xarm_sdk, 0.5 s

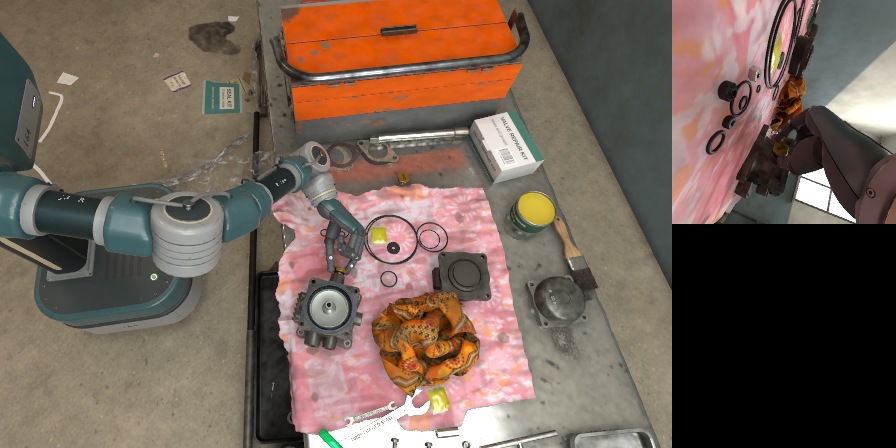R 614 -253 54, -32 -85 -42, 94 -35 1, 7, tips 6 31 125, 24 61 126, 7 45 71, -10 41 64, -21 40 58. Camera 553 -514 862, 8 40 -91, 99 -15 2
arm.set_servo_cartesian([614.3, -252.8, 54.1, 179.1, 65.3, 68.6])
arm.set_gripper_position(59)
arm.move_thumb(6.0, 31.2, 124.9)
arm.move_index(24.2, 61.1, 126.2)
arm.move_middle(6.8, 44.8, 71.4)
arm.move_ring(-10.1, 41.0, 64.3)
arm.move_little(-21.1, 39.9, 57.8)

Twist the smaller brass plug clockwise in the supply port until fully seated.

arm.set_servo_cartesian([614.1, -252.9, 54.0, 179.1, 65.4, 68.5])
arm.set_gripper_position(0)
arm.move_thumb(17.0, 32.7, 124.0)
arm.move_index(15.5, 59.6, 125.6)
arm.move_middle(6.9, 44.7, 70.5)
arm.move_ring(-10.2, 40.9, 63.8)
arm.move_little(-20.6, 39.9, 58.0)
